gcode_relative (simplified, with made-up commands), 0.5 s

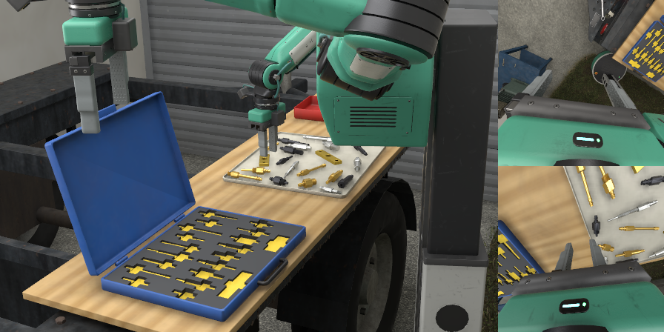R 316 -446 123, -1 0 -100, -47 -89 0, 34. L 388 559 550, 0 0 -100, 0 -100 0, 110. Base. Camera 64 1437 827, 15 -92 -37, -99 -15 -4

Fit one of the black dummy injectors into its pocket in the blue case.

T1 G91 G1 X-18.8 Y-39.1 Z-40.1 A-0.1 B0.0 C-1.9 S33.7
T2 G91 G1 X0.0 Y-0.3 Z0.1
